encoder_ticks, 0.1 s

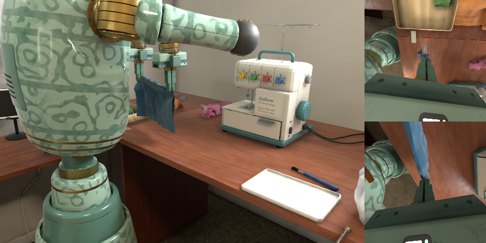R joints 87 23 -84 128 124 -121 57, 324 -54 209, 1 -1 -100, 100 -2 1, 2. L joints 95 52 -91 139 121 -108 31, 330 183 209, 0 0 -100, 100 -2 0, 2. Torso joints 317. Base. Camera -243 -908 416, 56 77 -31, 81 -59 0
3042,2310,1088,3507,3458,676,2695,2,3123,2639,1013,3625,3421,816,2396,2,317,0,0,2048

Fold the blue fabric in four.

3042,2310,1088,3507,3458,675,2694,4,3124,2639,1013,3625,3421,816,2395,4,317,0,0,2048
